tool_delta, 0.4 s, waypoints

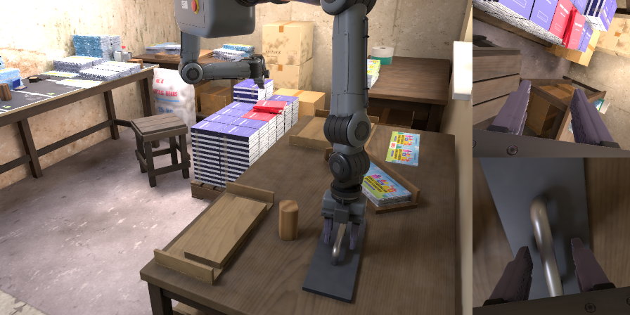R 240 581 743, 0 100 0, 92 0 -39, 49. L 124 482 1925, 18 61 77, 15 -79 59, 50. Base. Camera 619, -1 43 90, 100 3 0

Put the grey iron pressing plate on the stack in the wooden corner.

R500500500500500500451 L500500499 B500500500
